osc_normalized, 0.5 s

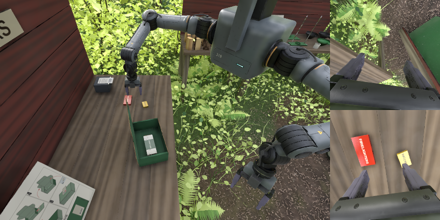R 466 -422 112, 0 0 -100, -82 57 0, 81. L 489 441 192, 34 12 -93, -3 99 12, 94. Base. Camera 869 396 855, -45 -53 -72, -78 63 2

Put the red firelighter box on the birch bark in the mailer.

[0.179, -0.398, -0.132, -0.002, -0.004, -0.043, -0.82, 0.000, 0.000, 0.000, 0.000, 0.000, 0.000, -1.00, 0.000, 0.000, 0.000]
